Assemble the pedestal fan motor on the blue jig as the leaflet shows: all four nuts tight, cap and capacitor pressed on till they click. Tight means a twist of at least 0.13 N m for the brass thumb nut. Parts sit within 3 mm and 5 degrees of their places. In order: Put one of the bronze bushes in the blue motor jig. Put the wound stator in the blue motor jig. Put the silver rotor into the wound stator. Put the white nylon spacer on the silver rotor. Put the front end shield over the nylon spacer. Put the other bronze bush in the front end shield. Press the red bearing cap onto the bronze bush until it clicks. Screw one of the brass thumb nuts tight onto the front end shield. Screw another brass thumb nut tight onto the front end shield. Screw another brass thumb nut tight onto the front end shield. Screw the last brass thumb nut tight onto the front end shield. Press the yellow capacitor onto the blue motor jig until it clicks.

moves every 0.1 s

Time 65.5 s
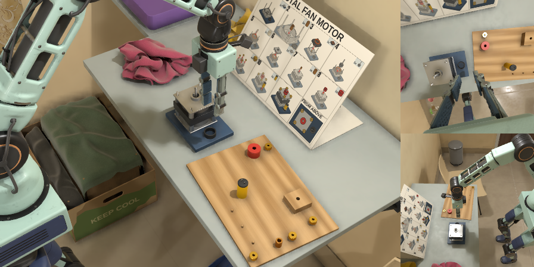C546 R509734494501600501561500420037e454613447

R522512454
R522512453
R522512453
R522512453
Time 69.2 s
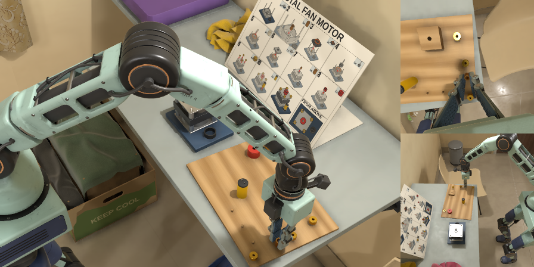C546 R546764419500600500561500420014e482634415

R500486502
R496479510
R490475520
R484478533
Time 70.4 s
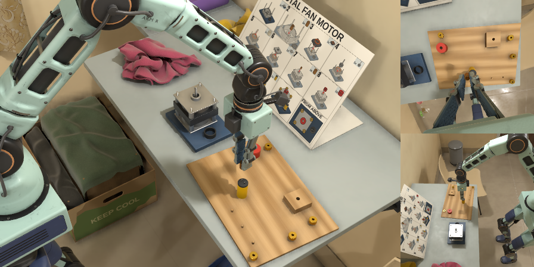C546 R525743462501600499561499420014e464616436

R478487546
R478486546
R479486546
R479487546
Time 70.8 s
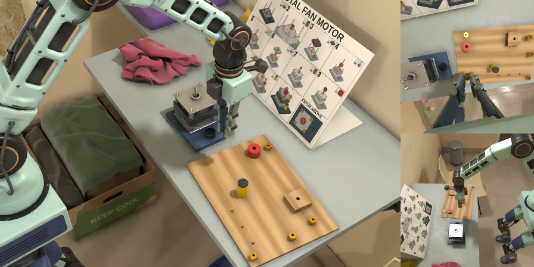C546 R515737483501600499561499420014e457613444

R478487545
R478486546
R478486546
R478487545
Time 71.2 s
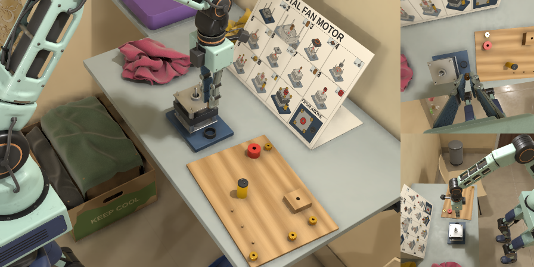C546 R505731502501600499561499420014e452613452

R479488543
R483492536
R488498527
R493506515
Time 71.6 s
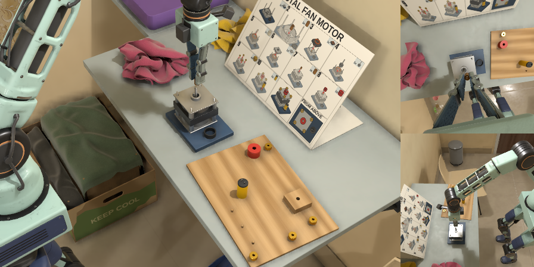C546 R497728518501600499560499420014e449615459

R497510506
R500508501
hold
hold
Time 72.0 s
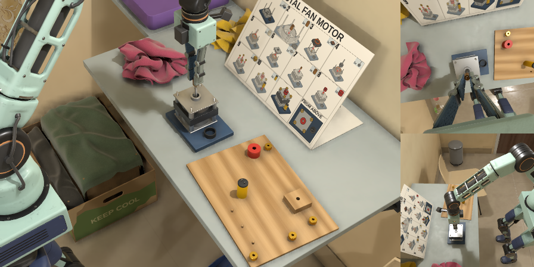C546 R497731520500600500561500420014e450617460

hold
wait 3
R500502500
R500503500
R500506500
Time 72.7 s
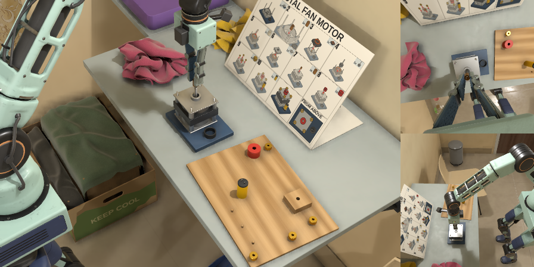C546 R497732520500600500561500420014e450617460

R499507500
R499506500
R500504499
R501503499
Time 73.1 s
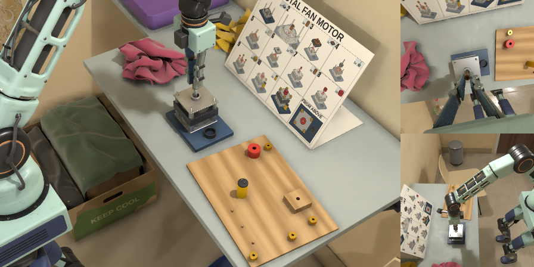C546 R497734520500600500561500420014e450618461

hold
R500500501
hold
hold
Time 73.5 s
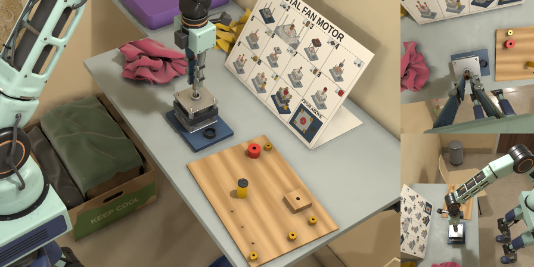C546 R497734520500600500561500420014e450618461

hold
R500503500
R500506500
R500511500
R500514500e507505501
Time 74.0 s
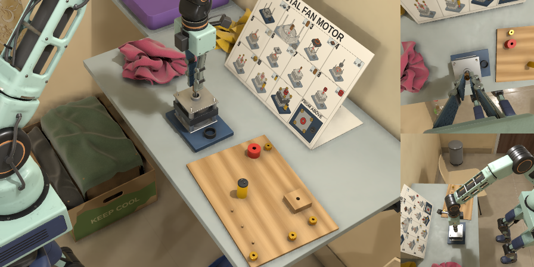C546 R497737520500600500561500420014e451619462

R500514500
R500511500
R499508500
R500506500
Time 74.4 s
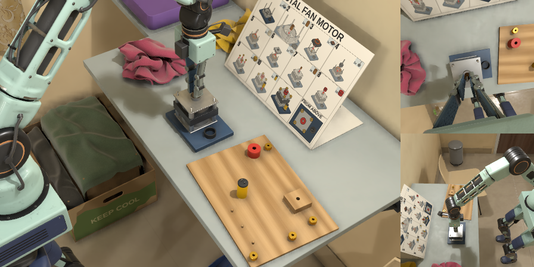C546 R497742520500600500561500420014e453621463

hold
hold
hold
R500500500500500500511
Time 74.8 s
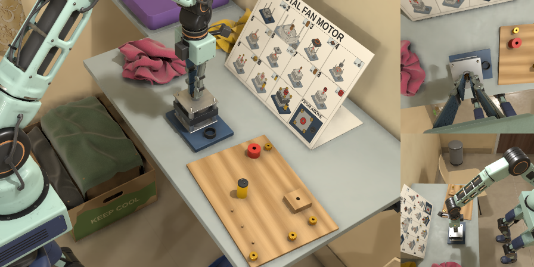C546 R497743520500600500561500420015e454621463

hold
hold
hold
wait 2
R500494500
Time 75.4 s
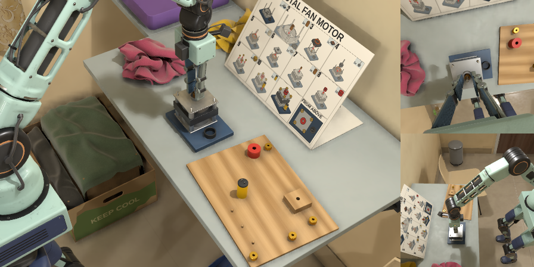C546 R497743520500600500561500420025e454621463

R501486499
R504476497
R509472492500500500504
R519482485
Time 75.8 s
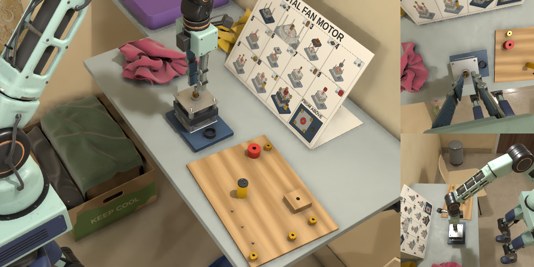C546 R499734518501600500561500421026e452618459

R528497478500500500510
R534512473
R536520471500500501506
R536524470
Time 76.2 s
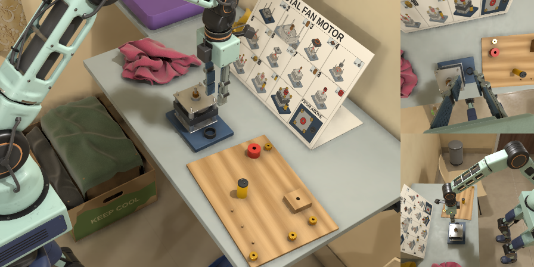C546 R512737507500600500561500421041e459620455

R537524470500500500506
R537523471
R536523471500500499505
R531523474
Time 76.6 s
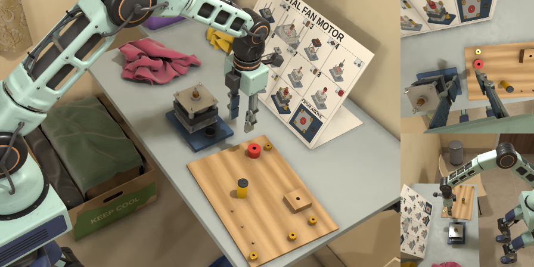C546 R529747495500600500561500421051e470629451

R525521479
R516519488
R506515496
R501509499
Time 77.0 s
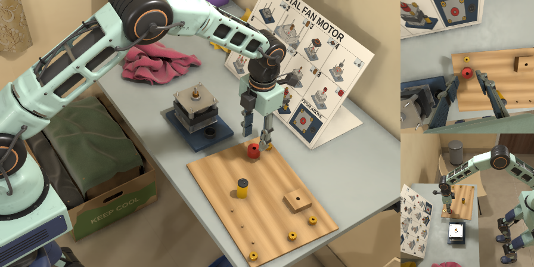C546 R536756489500600500561500421051e476635450

hold
hold
hold
hold
R500504500
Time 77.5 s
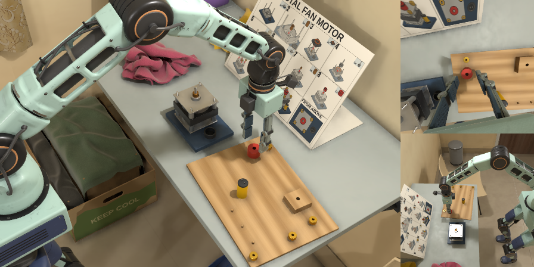C546 R536756489500600500561500421051e476635450

R500508500
R500514500
R499518500
R499516500
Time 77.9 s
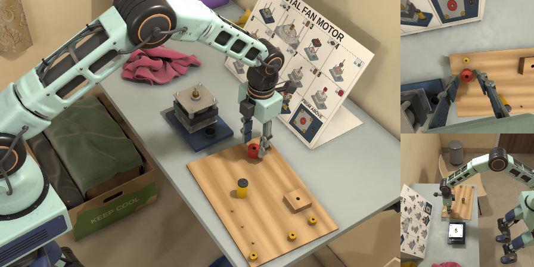C546 R536762489500600500561500421051e477638451

R500511500
R500505500
hold
R500500500
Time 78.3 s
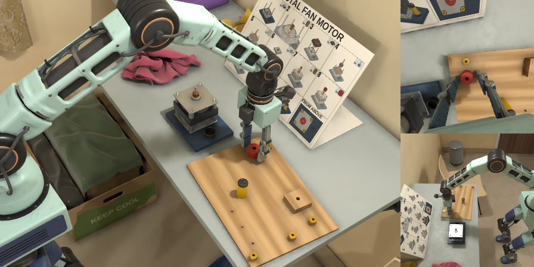C546 R536765489500600500561500421051e478640451

R500500500500500499490
hold
R500500500
hold
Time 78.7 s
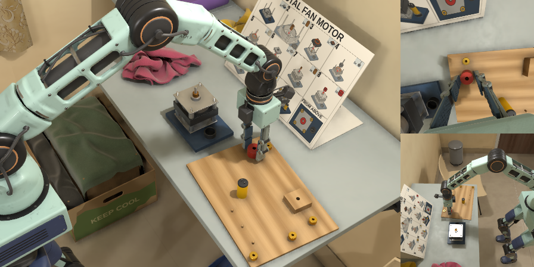C546 R536765489501600500561499420041e478640451

R501500500500500500460
hold
hold
hold
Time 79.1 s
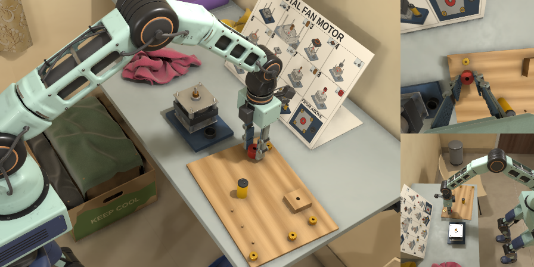C546 R536765489501600500561499420034e478640451

hold
hold
R499494501
R497486502500499500500
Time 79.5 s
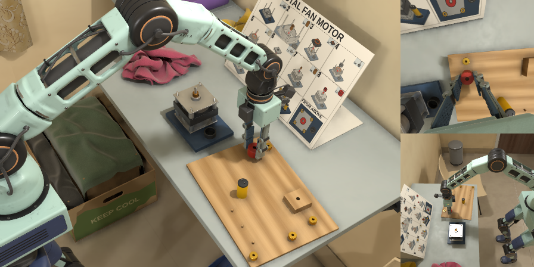C546 R536763489501600500561499421034e477639451

R489477509500496500500
R480472516500492501500
R472469523499490501500
R468470526499488500500
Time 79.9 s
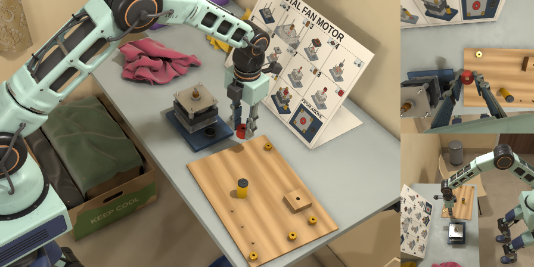C546 R526751496501600500570499429034e471631452

R465470528500487500500
R465470528500488501500
R466470528500488501500
R466470528500488501500
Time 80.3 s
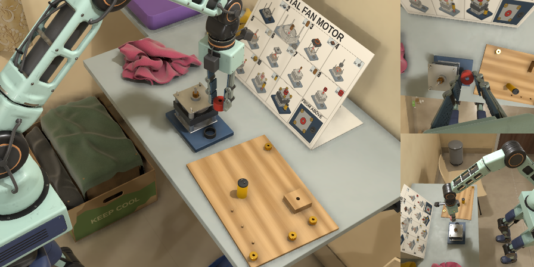C546 R511738508501600500582499443034e461621454

R466471528500488500500
R468474525500490500500
R475485520500494501500
R482497515
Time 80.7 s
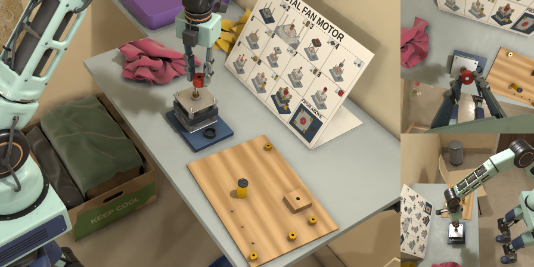C546 R498729518501600500589499454034e453616456

R491508509
R497512503
R500509500
hold
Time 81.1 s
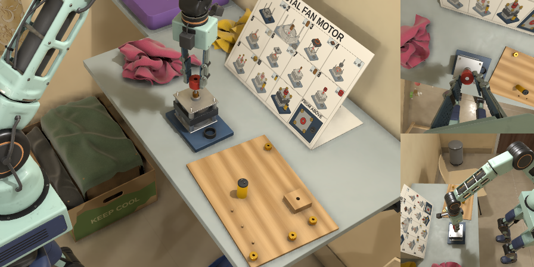C546 R497733520501600500589500454034e453617458

hold
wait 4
R500503500
R500506500
R500510500
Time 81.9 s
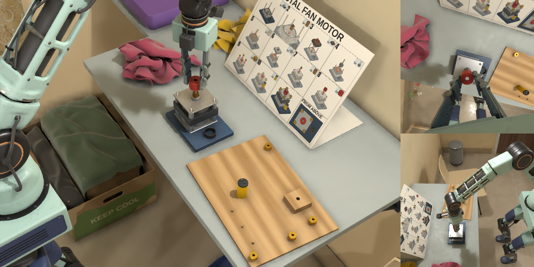C546 R497734520501600500589500454034e454618458

R500513500
R500514500
R500511500
R500510500
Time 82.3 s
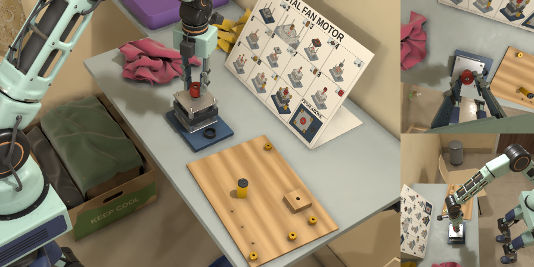C546 R497739520501600501589500454034e455620459

R499511500
R499511500
R500510500
R500508500
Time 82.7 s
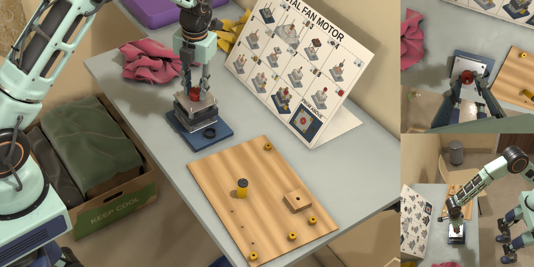C546 R497743520501600501589500454034e456622461

R500508500
R500509500
R500508500
R500505500
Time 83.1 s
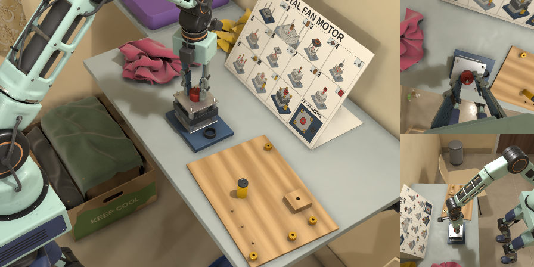C546 R497743520501600501589499454034e456622461

R500503500
R500502500
hold
hold
R500502500500500500512
